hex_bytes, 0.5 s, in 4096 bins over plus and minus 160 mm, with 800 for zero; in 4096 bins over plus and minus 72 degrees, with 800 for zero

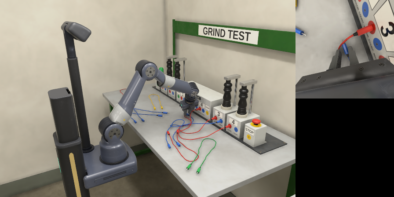R 227 711 1506, -5 90 44, 93 -12 35, 22. Base. Camera 1581, -2 37 93, 100 5 0

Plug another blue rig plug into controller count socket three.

7FC7FE806801804801FF9800800800
